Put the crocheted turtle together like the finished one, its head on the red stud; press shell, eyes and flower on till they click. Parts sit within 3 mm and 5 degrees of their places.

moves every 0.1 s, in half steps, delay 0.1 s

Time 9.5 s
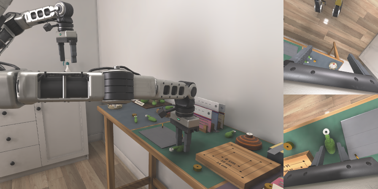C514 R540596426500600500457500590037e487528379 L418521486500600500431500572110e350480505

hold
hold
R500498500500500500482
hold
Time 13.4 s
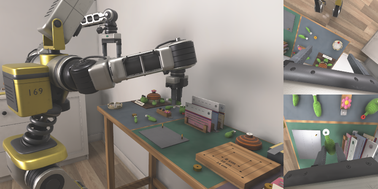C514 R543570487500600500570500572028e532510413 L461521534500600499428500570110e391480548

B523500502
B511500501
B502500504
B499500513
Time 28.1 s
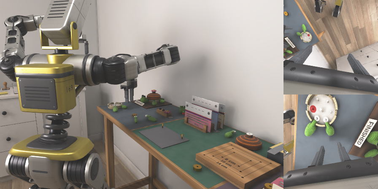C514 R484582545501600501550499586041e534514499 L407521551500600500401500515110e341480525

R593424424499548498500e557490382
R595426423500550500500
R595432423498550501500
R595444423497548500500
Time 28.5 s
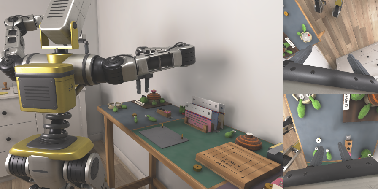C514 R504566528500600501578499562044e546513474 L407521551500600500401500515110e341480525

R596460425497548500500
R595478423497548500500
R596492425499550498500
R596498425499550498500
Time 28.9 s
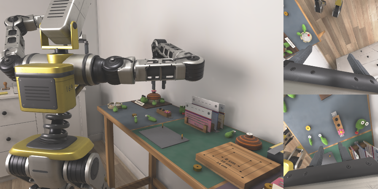C514 R527558510500600501597500525044e549527445 L407521551500600500401500515110e341480525

R593500427497546500500
R587502432497544500500e481526430
R583502434499544498500e478506429
R588500431499544498500e476498433
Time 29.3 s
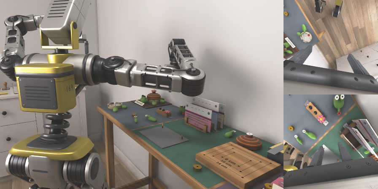C514 R546558494500600500600500491044e545534429 L407521551500600500401500515110e341480525

R592500426499546498500e474492437
R595500423499548498500e474478444
R596500425500550500500e475458449
R595500426500548500500e477444458 Le500498500
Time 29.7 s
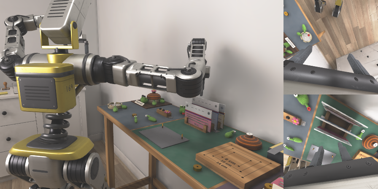C514 R564558479500600500592500460044e540532419 L407521551500600500401500515110e341480525

R595502426499548498500e478434469
R595508426499548498500e487446485
R590522430500544497500e494472495
R572558445500536497500e499496498
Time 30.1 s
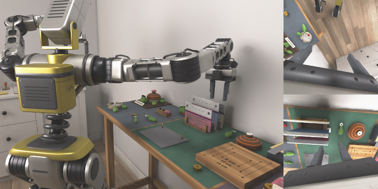C514 R585559463499600500571500430044e536520412 L407521551500600500401500515110e341480525

R551590461499526498500e504516502
R529606482500514500500
R510602493
R500574500
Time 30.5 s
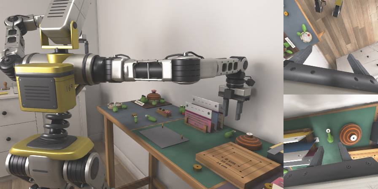C514 R594579455499600500559500419044e536521412 L407521551500600500401500515110e341480525

R498542501
R498518501
hold
hold
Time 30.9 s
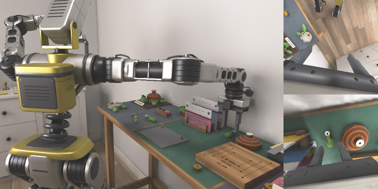C514 R594587455500600500559500419044e536522413 L407521551500600500401500515110e341480525

R500502500
R500518500
R497534500
R496542501e499514498
R496540501500502500500
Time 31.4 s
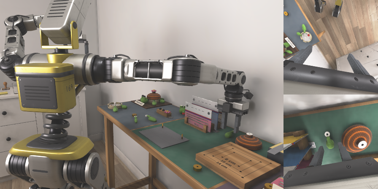C514 R593591455500600500559500419044e537523413 L407521551500600500401500515110e341480525

R498524501
hold
R500500500
R500500500500500500474
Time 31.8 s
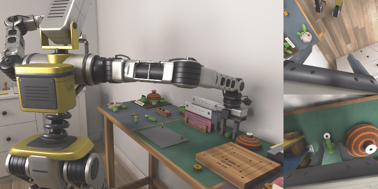C514 R593597455500600500558500419044e537525413 L407521551500600500401500515110e341480525

hold
hold
hold
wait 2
R500486500
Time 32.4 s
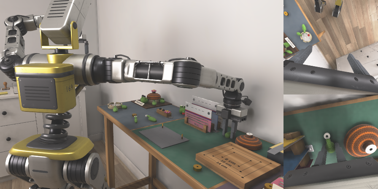C514 R593597455500600500558500419026e537525413 L407521551500600500401500515110e341480525

R500468500
R500436500
R498406501500498500500
R487390509500488500500e490484490
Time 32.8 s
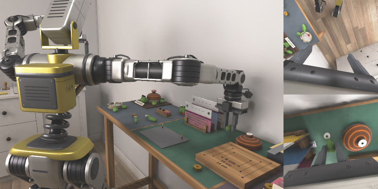C514 R593586455500600500558500419026e536523412 L407521551500600500401500515110e341480525

R470386524500476500500e492484493
R447394546500454500500e496484498
R422408567500432500500e502478506
R409440579498420501500e505482511
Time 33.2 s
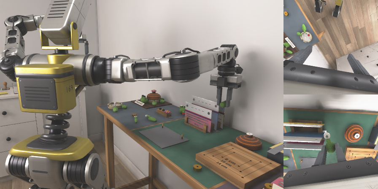C514 R584562463501600500578500437026e535519411 L407521551500600500401500515110e341480525

R404474582498414501500e509476519
R401494585500412503500e512482523
R399500586500412503500e522502533
R401502585500414503500
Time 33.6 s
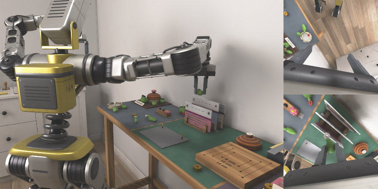C514 R564556481501600499600499496026e536514414 L407521551500600500401500515110e341480525

R401502585501414502500
R401502585501414502500
R402502584500414503500
R402502584500414503500
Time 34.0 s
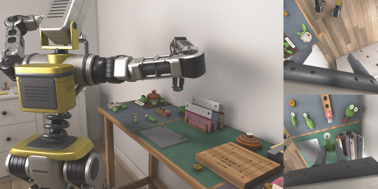C514 R542556500501600499581500558026e544518427 L407521551500600500401500515110e341480525

R402502584500414503500
R404500582500416500500
R405500584500416500500e500536639
R404504585501414502500e485522632
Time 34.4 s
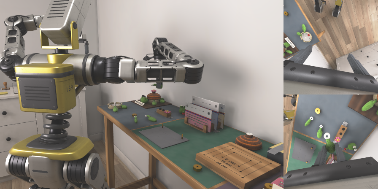C514 R518557521500600499520501598026e549529462 L407521551500600500401500515110e341480525

R402508584501414502500e474502623
R402522584500416500500e467486611
R402538584500416500500e457484603 Le500498500
R404556582501414502500e449504597
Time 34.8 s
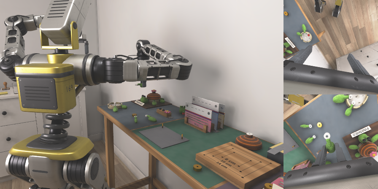C514 R500560537501600498464502593026e544528483 L407521551500600500401500515110e341480525

R404566582501414502500e438524595
R402572584501416502500e427526593
R404572585501416502500
R405570584501414502500
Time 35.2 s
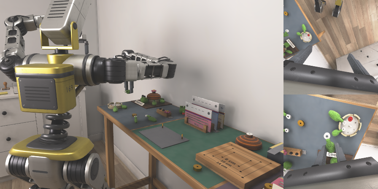C514 R476576558502600498410502544026e526532509 L407521551500600500401500515110e341480525

R406570581501416502500
R419564572503428500500
R437554556503444500500
R465536533501468502500
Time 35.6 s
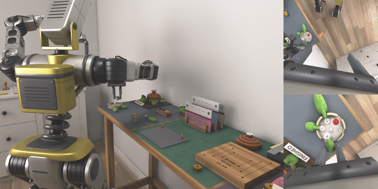C514 R460588572502600499400502495026e511536520 L407521551500600500401500515110e341480524

R486520515501486502500
R498510504
hold
hold
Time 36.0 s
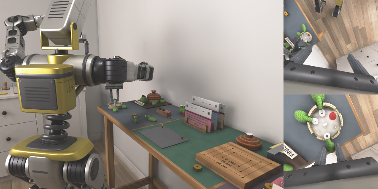C514 R456592575502600500401502484026e505538523 L407521551500600500401500515110e341480525

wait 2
R500504500
R499508498503500500500
R499514498
R500516500
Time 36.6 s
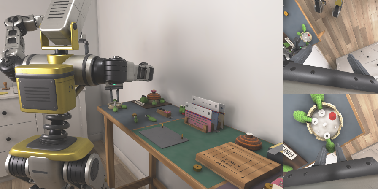C514 R456593575502600501401502484026e505539522 L407521551500600500401500515110e341480525

R500516500
R500514500
hold
hold
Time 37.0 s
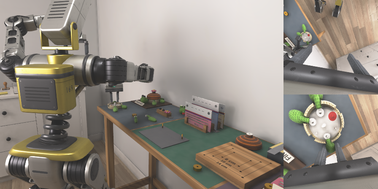C514 R456596575502600502401502484026e505540522 L407521551500600500401500515110e341480525

R500500500
hold
R500500500500500500513
hold
hold
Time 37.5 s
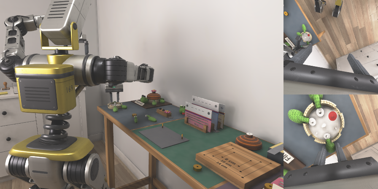C514 R456596575502600502401502484040e505540522 L407521551500600500401500515110e341480525

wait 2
R500496500
R500488500
R503476498500504500500
R510468493500512500500
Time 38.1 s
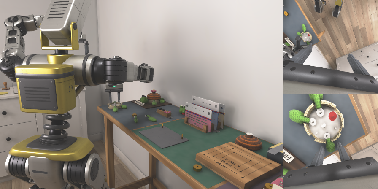C514 R456595575502600502401502484039e505540522 L407521551500600500401500515110e341480525

R526462478500532500500
R545464463498552501507
R561474451498570501500
R569484442498582501500
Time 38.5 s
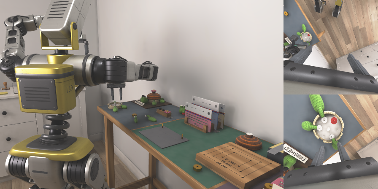C514 R462588570502600501400502508047e512537519 L407521551500600500401500515110e341480525

R571494438498588501500
R571498438498588501500
R572500440498588501500
R572500440500588500500
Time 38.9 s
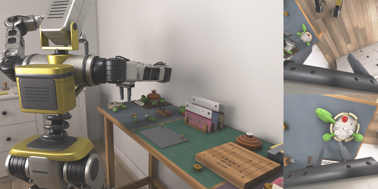C514 R477585557501600500425501566046e528537507 L407521551500600500401500515110e341480525

R571502438499588498500
R572500440498588501500
R572500440498588501500
R572500440500588500500
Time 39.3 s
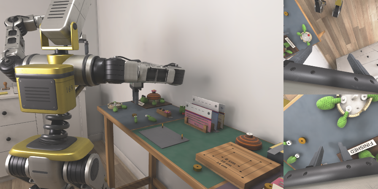C514 R493585543500600500483500599046e541537490 L407521551500600500401500515110e341480525

R572500440500586500500
R571500441500586500500
R566500444500580500500
R558500450500570500500
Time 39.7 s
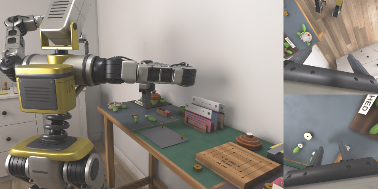C514 R509585530500600500548500588046e548534469 L407521551500600500401500515110e341480525

R538500467500548500500
R520500483499524498500
R508500494499510498500
hold
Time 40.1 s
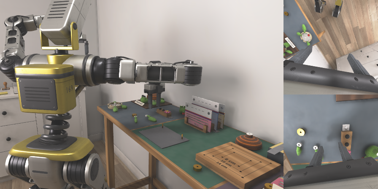C514 R518585522500600500577500563046e550531457 L407521551500600500401500515110e341480525

hold
B499500500
B490500500
B475500500
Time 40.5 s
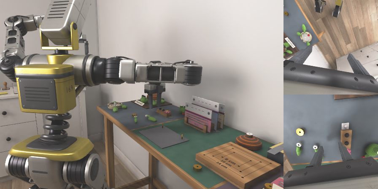C514 R518585521500600500578500563046e550531457 L407521551500600500401500515110e341480524

B462500500
B457500501
R500500500 B463500501
B477500500
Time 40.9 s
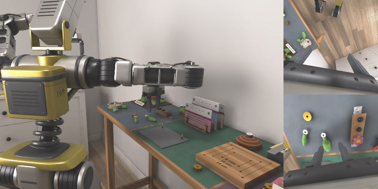C514 R515585503501600500578499563046e547531439 L404521533500600500401500515110e338480506

hold
R501502504498500501500
hold
hold
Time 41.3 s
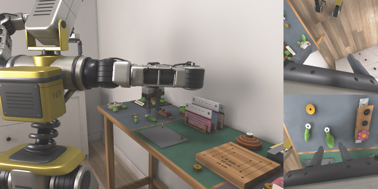C514 R515586502500600500578500563046e547531437 L404521532500600500401500515110e338480504

hold
hold
R500508500
R500512497
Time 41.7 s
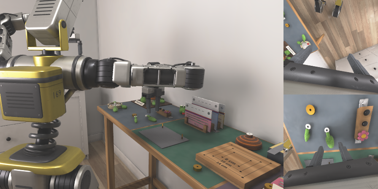C514 R515586502500600500578500563046e547531438 L403521532500600500401500515110e338480505

R500510497
hold
hold
hold
R499518498
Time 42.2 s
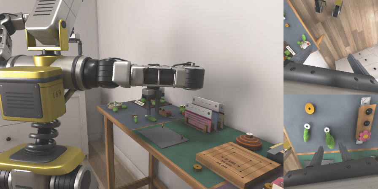C514 R515587502500600500578500563046e547531437 L403521531500600500401500515110e338480504

R500536497
R500544497
R500540500
R500524500
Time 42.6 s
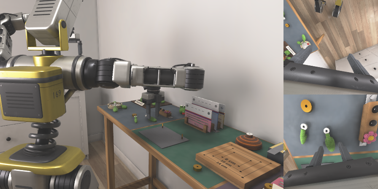C514 R515594501500600500578500563046e547532437 L404521531500600500401500515110e338480504

hold
R500500500
R500500500500500500474
hold
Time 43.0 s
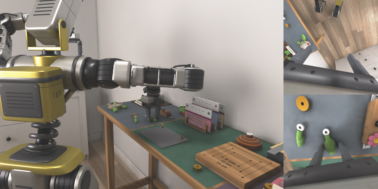C514 R515597501500600500578500563046e547533437 L403521531500600500401500515110e338480504

hold
hold
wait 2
R494494505500506500500
R483486515500516500500
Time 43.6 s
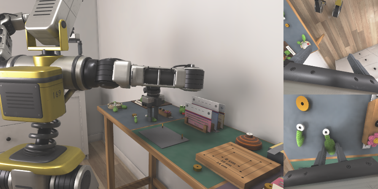C514 R515597501500600500578500563028e547533437 L403521531500600500401500515110e338480504

R460474534500538500500
R441464551500560500500
R426460564500574500500
R419464569500582500500
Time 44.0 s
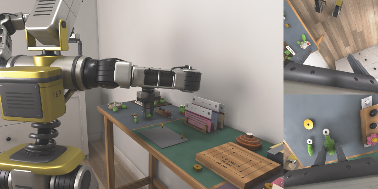C514 R507591508500600500592500539028e545536447 L404521531500600500401500515110e338480504

R416474571500586500500e459514607
R416486571500588500500e449510604
R416494571500586500500
R416500571500586500500
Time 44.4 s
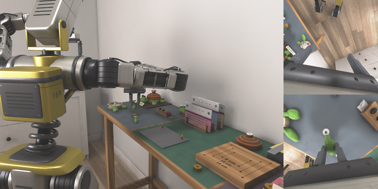C514 R489586524500600499597500476028e536539471 L403521531500600500401500515110e338480504

R415502570500586500500
R416500571502586499500
R414500572503586500500
R416500571501586502500
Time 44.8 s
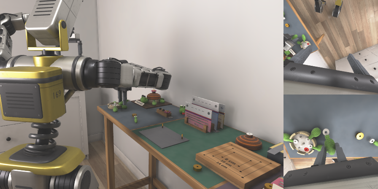C514 R470585540500600499563499422028e520542490 L404521531500600500401500515110e338481504

R416500571501586502500
R416502571502584499500
R422510567502578499500
R434518558503570500500
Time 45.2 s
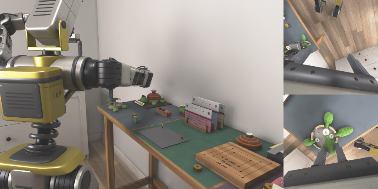C514 R452586556500600499503499400028e499541503 L404521531500600500401500515110e338481504

R455528540503548500500
R477532522501526502500
R494522509
hold
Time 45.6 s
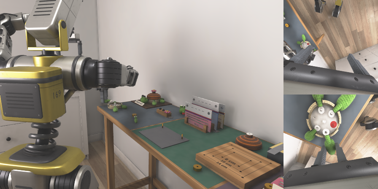C514 R441591565500600500466500406028e484542507 L403521531500600500401500515110e338481504

hold
R500500500
R500502500
R500504500
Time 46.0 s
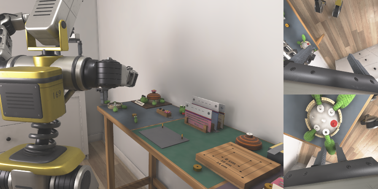C514 R441592566499600500465500406028e484542507 L403521531500600500401500515110e338481504

R500508500502500499500
R500514500
R500518500
R500516500
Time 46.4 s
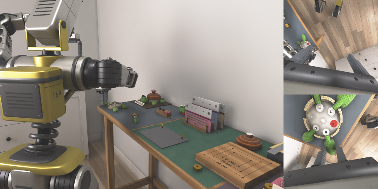C514 R441594566500600501465501406028e484543507 L403521531500600500401500515110e338481504

R500512500
R500508500
hold
hold
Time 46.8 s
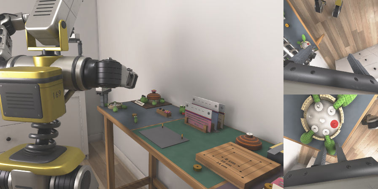C514 R441597566500600501465501406028e484544507 L403521531500600500401500515110e338481504

R500500500501502502513
hold
hold
hold
